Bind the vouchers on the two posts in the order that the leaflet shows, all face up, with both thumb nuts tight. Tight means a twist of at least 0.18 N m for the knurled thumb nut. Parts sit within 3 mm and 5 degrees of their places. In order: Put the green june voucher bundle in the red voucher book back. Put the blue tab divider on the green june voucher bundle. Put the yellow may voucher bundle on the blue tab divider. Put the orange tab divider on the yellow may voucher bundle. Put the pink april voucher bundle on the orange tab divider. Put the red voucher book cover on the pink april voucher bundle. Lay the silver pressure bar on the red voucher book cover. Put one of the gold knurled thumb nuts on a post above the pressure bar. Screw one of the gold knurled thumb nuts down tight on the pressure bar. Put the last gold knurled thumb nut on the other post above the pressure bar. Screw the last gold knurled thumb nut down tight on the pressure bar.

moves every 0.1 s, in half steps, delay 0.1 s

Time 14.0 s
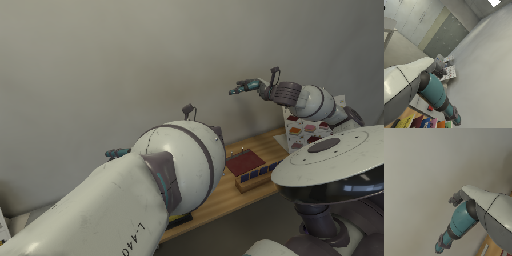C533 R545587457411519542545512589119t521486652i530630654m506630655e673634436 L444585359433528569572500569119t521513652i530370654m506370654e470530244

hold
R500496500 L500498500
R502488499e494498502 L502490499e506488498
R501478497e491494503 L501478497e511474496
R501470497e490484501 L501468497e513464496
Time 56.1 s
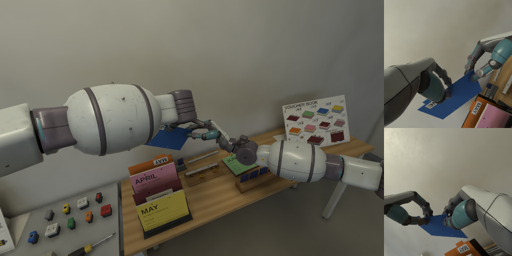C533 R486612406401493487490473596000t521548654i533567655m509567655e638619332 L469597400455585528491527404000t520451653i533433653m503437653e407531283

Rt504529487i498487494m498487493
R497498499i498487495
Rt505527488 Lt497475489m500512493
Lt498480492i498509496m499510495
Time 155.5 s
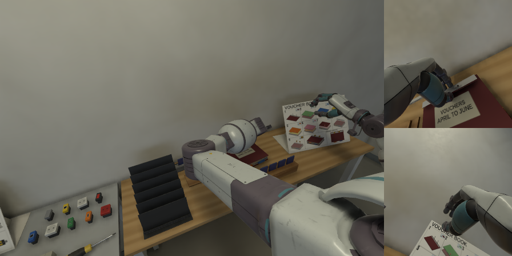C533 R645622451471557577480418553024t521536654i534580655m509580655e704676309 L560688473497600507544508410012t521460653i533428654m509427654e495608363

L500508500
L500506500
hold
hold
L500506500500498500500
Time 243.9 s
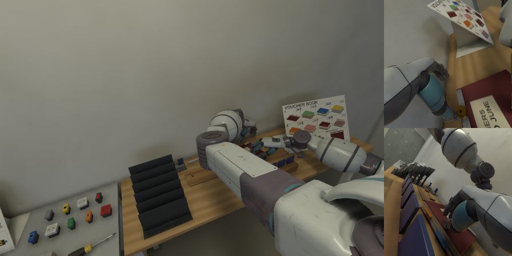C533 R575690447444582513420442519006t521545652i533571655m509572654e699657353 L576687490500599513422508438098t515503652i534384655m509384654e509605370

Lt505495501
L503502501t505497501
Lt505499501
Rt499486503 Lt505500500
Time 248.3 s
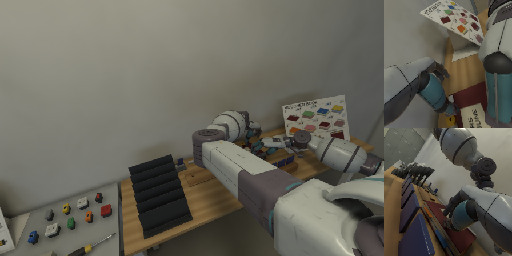C533 R575690446444582513421442519005t521546653i533571655m509572654e699657353 L579686483500599514422509438091t526496654i534384655m509384654e502602368

L466504501t498507499
L470504512t495507499
Rt499485503 L476504523t492506499
L485502532t491502499
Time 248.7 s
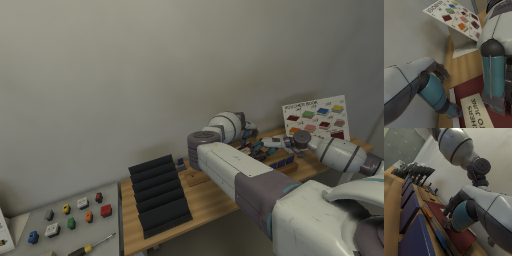C533 R575690446444582513421442519006t521545652i533571655m509572654e699657353 L574687483500599513422509438100t529504653i534384655m509384654e500602367

L499502534t490498500
Rt499486503 L513502532t492494501
L523502524t495492501
Rt499487503 L530502513t499491501
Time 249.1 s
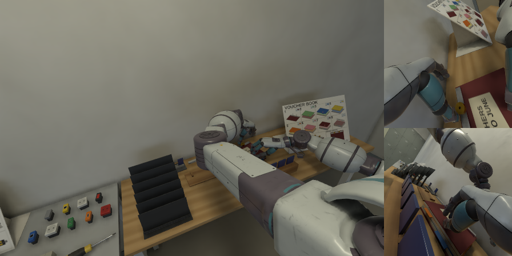C533 R575690446444582513420442519006t521545653i533571655m509572654e699657353 L575687490501599513422508438101t516505652i534384655m509384654e507604370

L528502503t502493501
Rt499486503 L529502492t505494501
L522502482t506497501e489490499
L513502475t508500501e475486496
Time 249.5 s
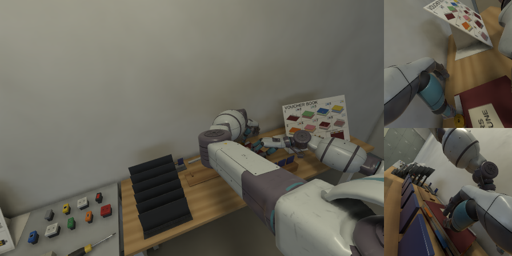C533 R575690447444582513421442519006t522546653i533571655m509572654e699657353 L581687488500599513422508438092t517496653i534384655m509384654e509604371

L500500475t506502500e468488492
L487504475t504503500e467494488
L476504478t503506499e463496485
L465506478t501510499e460496482
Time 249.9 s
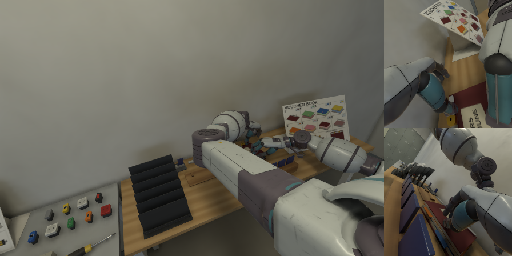C533 R575690447444582513421442519006t522546653i533571655m509572654e699657353 L580686483500599514422509438087t523492654i534384655m509384654e503602369

L467506482t498511499
L481500494t497507499
Lt498501500
Lt498498500
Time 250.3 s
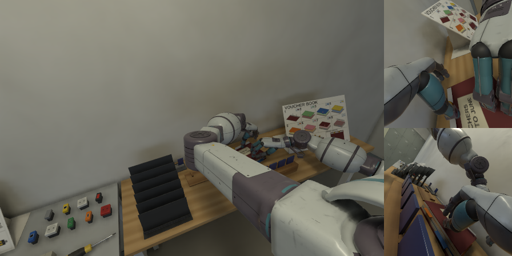C533 R575690446444582513420442519006t521545653i533571655m509572654e699657353 L575687480501599513422509438099t523503653i534384655m509384654e497601366

hold
Lt499498500
L498500501t500498500m500502500
L498494501t500495500i500503500m500505500
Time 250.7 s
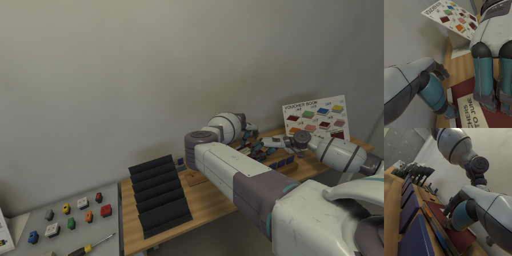C533 R575690446444582513421442519006t521545653i533571655m509572654e699657353 L575687480501599513422509438096t521501653i534384655m509384654e497601366

L501488502t500492500i500507500m500508500
L501482502t500489500i500510500m500510500
Rt499486502 L499480503t500488500i500510500m500511500
L492488503497500499500t500488500i500510500m500511500
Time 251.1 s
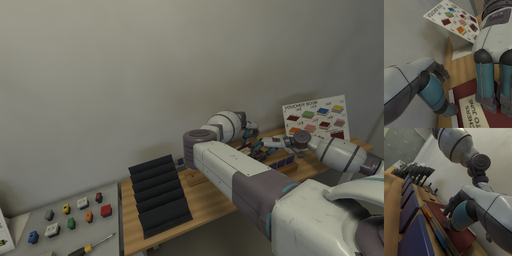C533 R575690446444582513421442519006t521545653i533571655m509572654e699657353 L575683480500599513422509438078t522491653i534392655m509393654e496600366

L487500500496500499500t500489500i500511500m500511500
L483506499494500500500t500490500i500511500m500511500
L483504499494500500500t500492500i500506500m500505500
Rt499486503 L483504499494500500500t500498500i500505500m500505500
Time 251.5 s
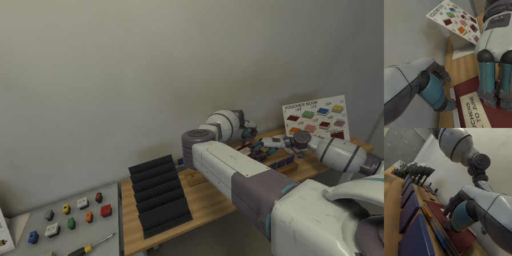C533 R575690447444582513421442519006t521545652i533571655m509572654e699657353 L572682479501600510422507438050t522477653i534406655m509408654e495599366

L485506499494500500500t500498500i500504500m500502500
L483506499494500500500t500501500i500502500m500501500
L483506499494500500500t500491499i500505499m500504499
L483504499494500500500t500499500i500501500m500501500
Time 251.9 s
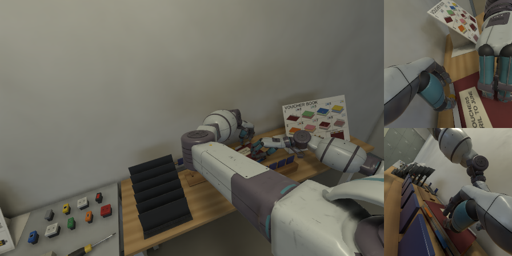C533 R575690446444582513421442519006t521545653i533571655m509572654e699657353 L568683478501600505422504438045t522475653i533410655m509410654e495600365

L485504499494500502500t500496500i500503500m500502500
L485506499492500503500t500502500i500498500m500498500e503492503
L485506501494496500500i500499500m500499500e501490504
Rt499487503 L490504501496482499500e490474501
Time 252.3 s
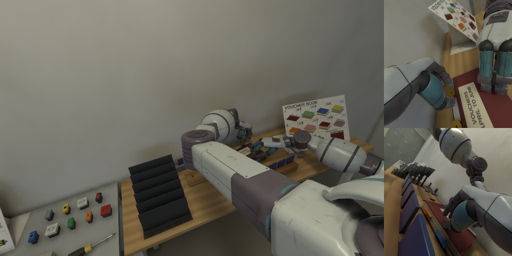C533 R575690446444582513421442519006t521545653i533571655m509572654e699657353 L565684478500600501422501437042t522473653i534410655m509410654e495599366

L494502502498464501500e482456502
L499500503501454502500
L501502502503452501500
L501502502502454499500e494470502
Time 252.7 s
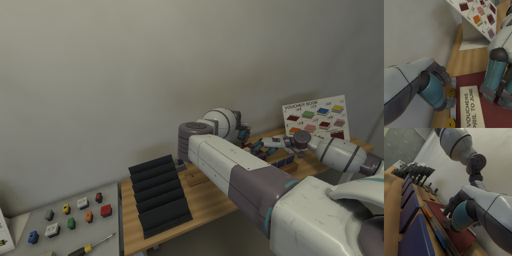C533 R575690446444582513421442519006t521545653i533571655m509572654e699657353 L564684478500600500446500416043t522474653i534410655m509410654e492589367

L500502500500454500500e494502496
L500504500501452502500e495530491
Rt499487503 L501504502501442502500e500560487
L501502504501430502500e513562494
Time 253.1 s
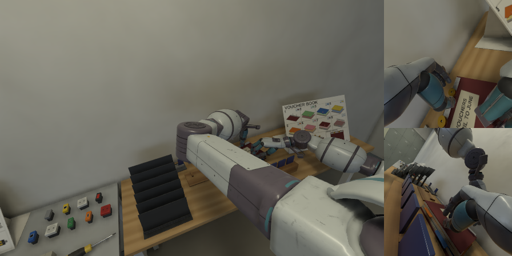C533 R575690446444582513420442519006t521546653i533571655m509572654e699657353 L565684477501600499480499402043t522474653i534410655m509410654e491595365

L501500504501422502500
L501500504503420503500
L503502501501420504500e560516522
L502504499501420502500
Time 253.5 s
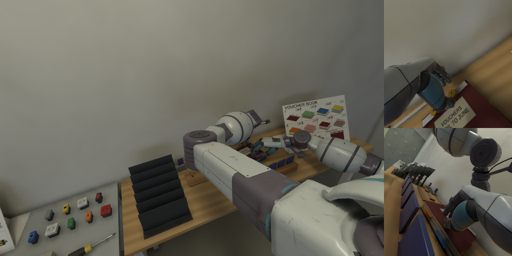C533 R575690446444582513420442519006t521546653i533571655m509572654e699657353 L565684477501600500539499408043t522474653i534410655m509410654e499602367

L503500501501418504500e582512530
Rt499487503 L502506499497418505500
L504502501497420503500
L504502501499424503500e601510525
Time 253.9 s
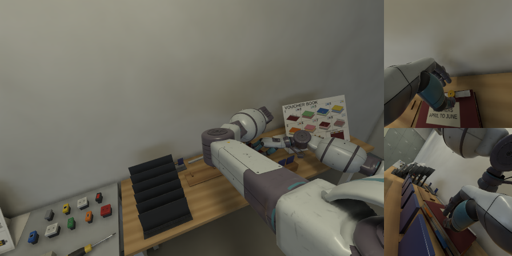C533 R575690446444582513420442519005t521546653i533571655m509572654e699657353 L565684478502600500585499447043t522474653i534410655m509410654e517605373

L504504499497450503500
L502504499497482503500
Rt499486503
Rt499485503
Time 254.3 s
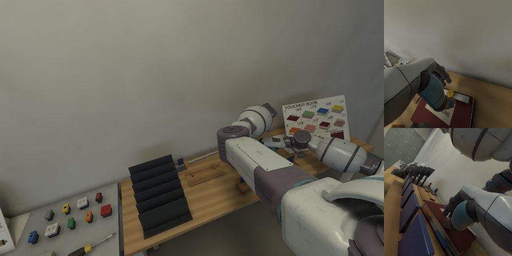C533 R575690447444582513421442519005t522546653i533571655m509572654e699657353 L565684478501600500594499467043t522474653i534410655m509410654e526605375

L500502500
hold
Rt499485502 Li500502500
L501506497500498500500t500496501i500505500m500504501
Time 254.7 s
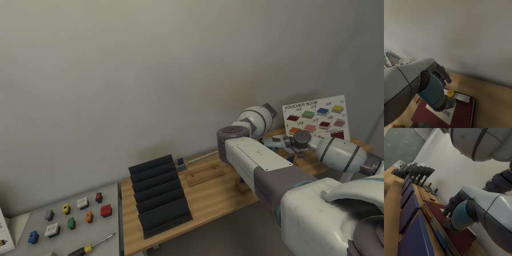C533 R575690446444582513421442519005t521546653i533571655m509572654e699657353 L565684478500600500594500466043t522474653i534410655m509410654e526605375

L504510492i500505500
L503514495t500496500i500506500m500505500
L502518499t500495500i500506500m500506500
L501518502t500495500i500506500m500506500
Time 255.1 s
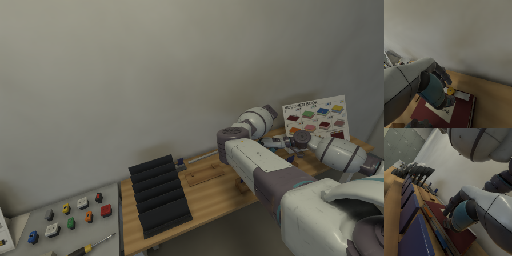C533 R575690446444582513420442519006t521545653i533571655m509572654e699657353 L566686476500600500594500467032t522469653i534417655m509416655e526607375

L501516502i500506500m500505500
L499510503501500502500t499495500i500506500m500506500
L498508501t499495500i500503500m500506500
L500506500t500495500i500500499m500506500
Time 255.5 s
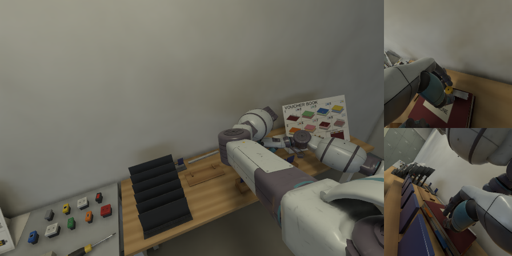C533 R575690446444582513420442519006t521545653i533571655m509572654e699657353 L565689476499600500594501467020t521463654i534423655m509423655e527608375

Lt500495500m500501500
Lt500495499i499505499m500503499
Lt501484495i499511498m499508496
Lt503474490i498516495m499514493
Lt503471489i497517494m499515493
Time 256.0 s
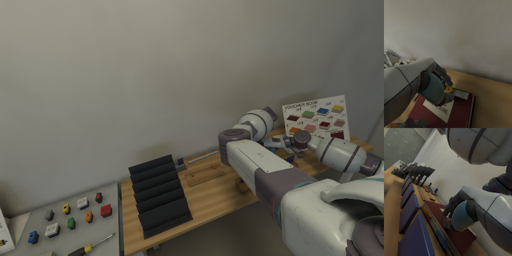C533 R575690446444582513421442519006t521545653i533571655m509572654e699657353 L565689476499600500594501467015t522460653i534423655m509425654e527608375

Li497518494
hold
Lt503472489
Lm500512495
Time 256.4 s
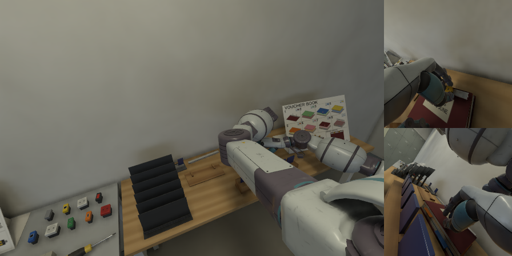C533 R575690446444582513421442519006t521545653i533571655m509572654e699657353 L565689476499600500594501467013t522459653i535424655m508427653e527608375

L501504502499504498500
Rt499486503 L499504504497532499500
L499504504498562501500e426486487
L499504503500550500500
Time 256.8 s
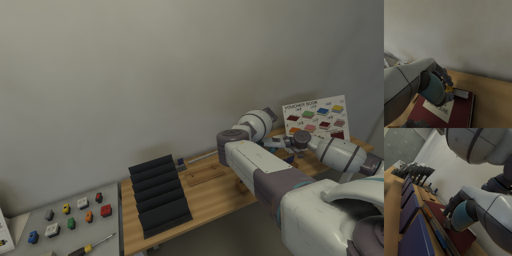C533 R575690446444582513421442519006t521545653i533571655m509572654e699657353 L565689476499600500588501453013t521459653i535425655m509427654e519607373

L499504503499520498500
L501504504
hold
L501504504499506498500
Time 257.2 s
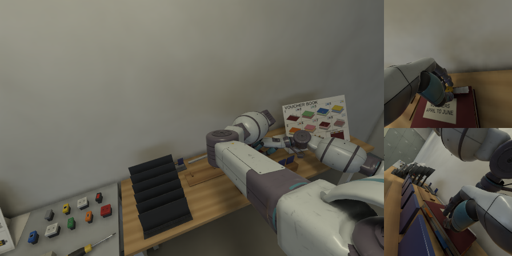C533 R575690446444582513421442519006t521545653i533571655m509572654e699657353 L565689476499600500580501440013t521459653i535425655m509427654e516606372

L501504504499534498500
L502504506497562499500
L501504504499550498500e451488487
hold
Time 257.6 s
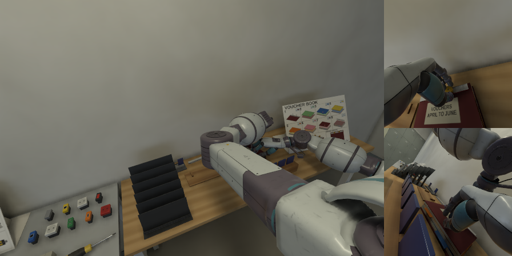C533 R575690446444582513420442519006t521545653i533571655m509572654e699657353 L565689476499600500560500420013t521460653i535426655m509427654e507605370

L503504503499506498500
hold
hold
L504504505498536501500
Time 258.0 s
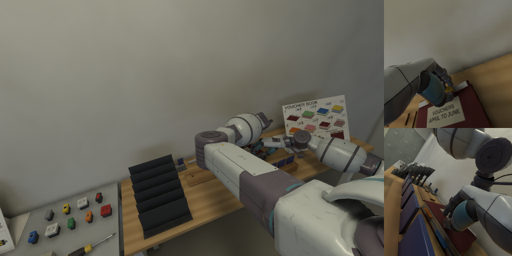C533 R575690446444582513421442519006t521545653i533571655m509572654e699657353 L565689476500600500556500417013t521460653i535426655m509427654e506604369

Rt500487502 L504506505498566501500
L503504503499550498500t504470489i496516494m499510496e460488486
hold
L505506503499504498500
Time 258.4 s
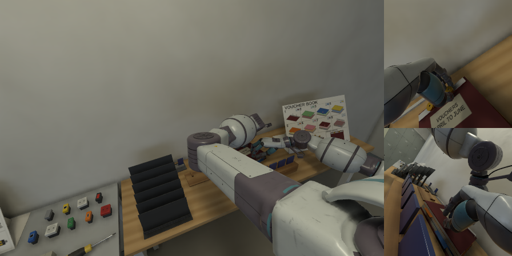C533 R575690446444582514420442519006t521545653i533571655m509572654e699657353 L565689476499600500528500404013t522460653i535425655m509428654e499603367

hold
L503506503499508498500
L503506501497538499500
Rt500487503 L504506499497562499500e466486486
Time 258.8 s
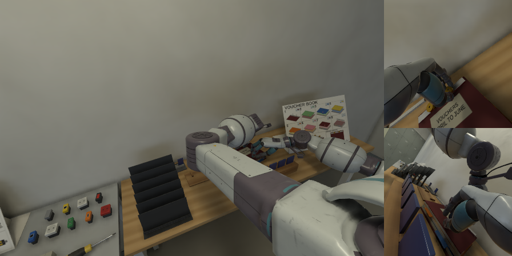C533 R575690446444582513420442519006t521545652i533571655m509572654e699657353 L565689476500600500522500402013t522460653i534425655m508428654e496602365

L504506501499548498500
L506506500499520498500t501470489i497520493m500507497
hold
Lt499471488i497522492
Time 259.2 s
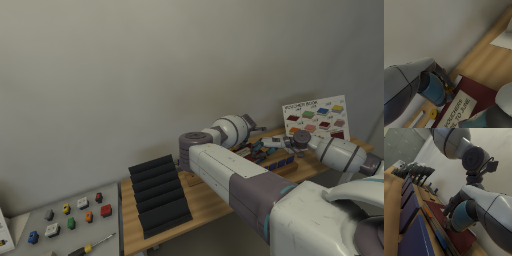C533 R575690446444582513420442519006t521545653i533571655m509572654e699657353 L564688476499600501496501400013t525460653i533422656m508430653e493600364

Lt499478492i498516495m500505498
Lt499492498i500506498m500502499
Lt500501500i500499500m500499500
L507506502
Lt500501500i500499500m500499500
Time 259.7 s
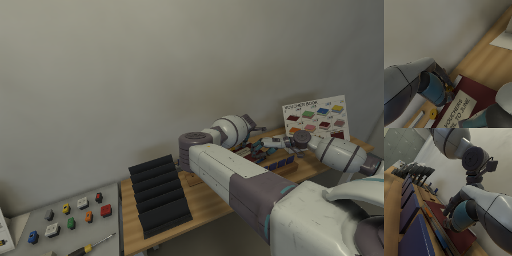C533 R575690446444582513420442519006t521545653i533571655m509572654e699657353 L564688476500600501496501400016t525461653i533421656m508429653e493600364

Li500499500m500499500
Rt500488503 Lt500502500i500497500m500496500
Lt499506500i500493500m501489501
Lt497510500i500490499m501483501
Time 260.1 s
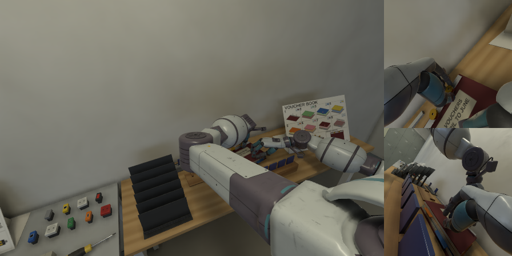C533 R575690446444582513420442519006t521546653i533571655m509572654e699657353 L565689476500600500495500400022t525464653i533418655m508426653e493600364

Lt497507500i500491499m502482501
Rt500487503 Lt497503500i500496499m501491501
Li500502500m500500501
hold
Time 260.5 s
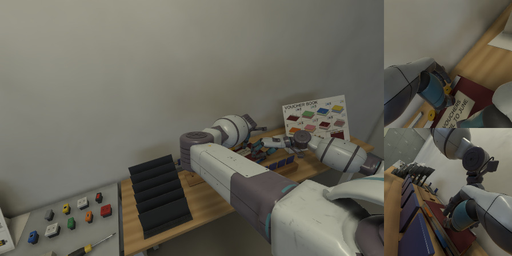C533 R575690447444582513421442519005t522546653i533571655m509572654e699657353 L566689476500600500495500400040t522471653i533410654m509410654e493600364

Rt499487503 L498504501
Rt499487503 L500504500500494500500
L501502502500458500500e522538501
L501500504500418500500
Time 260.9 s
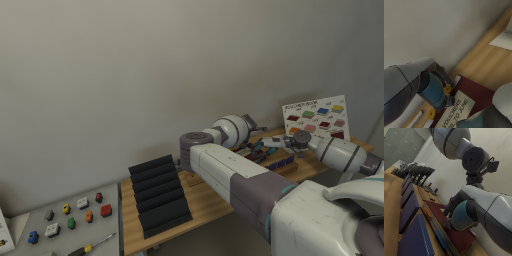C533 R575690447444582513420442519006t522546653i533571655m509572654e699657353 L565689476500600500501500400037t521471653i533413655m509413655e493600364

L503504501501396502500
L504496505501388504500e606522539
Rt499486502 L505498503501386504500
Rt499486502 L503500503500388506500e640504540
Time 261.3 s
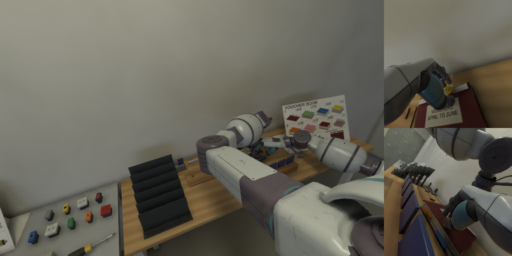C533 R575690446444582513420442519005t521546653i533571655m509572654e699657353 L565688477502600500578499437037t521471653i533413655m509413655e514610370

L502502499497424505500
L503498501499470504500
hold
hold
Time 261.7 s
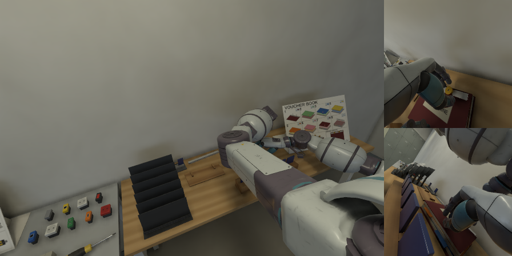C533 R575690447444582513421442519006t522546653i533571655m509572654e699657353 L565688477501600500594499467037t521471653i533413655m509413655e527610374

L501504502t500498500i500501500m500502500
Lt500495500i500505500m500505500
L501508502t500494500m500506500
L499506503t500495500i500505500m500506500
